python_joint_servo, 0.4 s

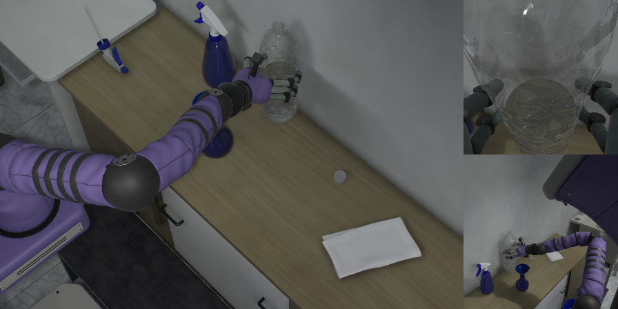R joints 76 65 70 113 17 -17 10, 683 -170 193, 89 16 -42, 17 -99 0, 78, tips 18 -48 147, 18 46 147, -18 47 147, -18 -48 147. Torso joints 542. Camera -142 -1020 1552, 36 45 -82, 74 -68 -6
arm.servo_j([1.324, 1.131, 1.226, 1.973, 0.290, -0.292, 0.166])
arm.gripper.move(0.078)
arm.move_thumb(0.018, -0.048, 0.147)
arm.move_index(0.018, 0.046, 0.147)
arm.move_middle(-0.018, 0.047, 0.147)
arm.move_ring(-0.018, -0.048, 0.147)
torso.move(0.542)

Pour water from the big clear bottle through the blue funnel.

arm.servo_j([1.329, 1.128, 1.230, 1.977, 0.290, -0.292, 0.167])
arm.gripper.move(0.063)
arm.move_thumb(0.018, -0.038, 0.147)
arm.move_index(0.018, 0.024, 0.145)
arm.move_middle(-0.018, 0.024, 0.145)
arm.move_ring(-0.018, -0.025, 0.145)
